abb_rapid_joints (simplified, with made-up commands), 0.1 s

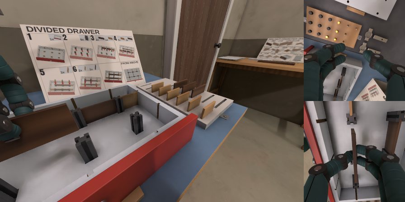R joints 115 30 -88 108 100 -74 91, 344 54 108, 5 0 -100, 99 15 5, 0, tips 0 -8 145, 12 8 146, -12 8 146. L joints 107 97 -80 110 -69 95 61, 393 367 234, 0 -1 -100, 91 41 0, 31, tips 0 25 145, 12 -23 147, -12 -23 147. Torso joints 473. Base. Head -30 30. Camera 186 -45 189, 75 -44 -50, -50 -86 0
T_ROB_R: MoveAbsJ [115.1,30.0,-88.1,108.0,99.9,-74.3,91.3], v10, fine, tool0;
T_ROB_R: g_MoveTo 0.0;
T_ROB_R: Set_thumb [0.0,-8.5,144.6];
T_ROB_R: Set_index [11.5,8.5,146.2];
T_ROB_R: Set_middle [-11.5,8.5,146.4];
T_ROB_L: MoveAbsJ [107.2,97.0,-80.5,110.4,-68.9,94.6,61.2], v10, fine, tool0;
T_ROB_L: g_MoveTo 30.7;
T_ROB_L: Set_thumb [0.0,24.6,145.4];
T_ROB_L: Set_index [11.5,-23.3,146.8];
T_ROB_L: Set_middle [-11.5,-23.0,146.7];
Set_torso [472.7];
Set_base [0.0,0.0,0.0];
Set_head [-30.3,30.0];

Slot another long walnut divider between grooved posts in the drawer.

T_ROB_R: MoveAbsJ [114.3,28.1,-88.9,107.5,97.6,-73.0,92.8], v150, fine, tool0;
T_ROB_R: Set_thumb [0.0,12.2,132.6];
T_ROB_R: Set_index [11.5,-9.3,137.5];
T_ROB_R: Set_middle [-11.5,-9.3,137.6];
T_ROB_L: MoveAbsJ [107.2,96.9,-80.5,110.4,-68.9,94.5,61.2], v10, fine, tool0;
T_ROB_L: g_MoveTo 31.1;
T_ROB_L: Set_thumb [0.0,25.1,145.4];
T_ROB_L: Set_index [11.5,-24.3,146.8];
T_ROB_L: Set_middle [-11.5,-24.0,146.6];
Set_base [0.1,-0.1,0.0];
Set_head [-30.2,30.0];
